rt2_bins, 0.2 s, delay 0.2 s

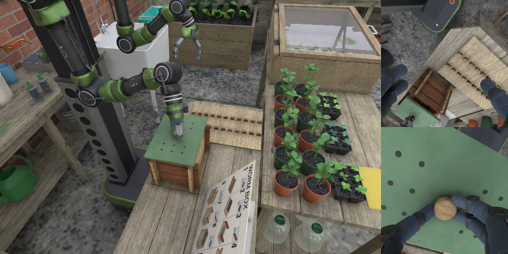R 467 -262 230, -3 6 -100, -50 86 7, 19, tips 0 -19 145, 12 17 146, -12 16 146. L 384 183 303, -8 -38 -92, 82 50 -28, 100, tips 0 59 146, 12 -58 147, -12 -58 147. Base. Camera 697 -822 864, -21 67 -71, 97 26 -4

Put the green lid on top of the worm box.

0 128 128 128 128 128 128 247 128 128 128 128 128 128 128 128 128 128 128 128 128 128 128 53 128 128 128 128 128 128 128 128 128 128 128 128
